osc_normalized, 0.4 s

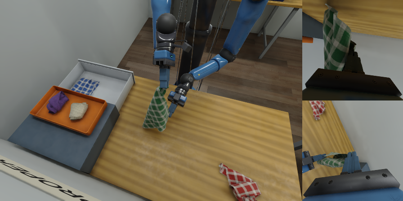R 560 -36 428, 73 22 -64, 68 -23 69, 2. L 542 -4 164, 94 -16 -30, 17 99 0, 2. Base. Camera 909 60 885, -49 -22 -84, -35 94 -4

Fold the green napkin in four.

[0.009, -0.008, -0.004, -0.098, -0.026, 0.080, 0.94, -0.032, 0.006, 0.032, -0.013, 0.055, -0.037, 0.94, 0.000, 0.000, 0.000]
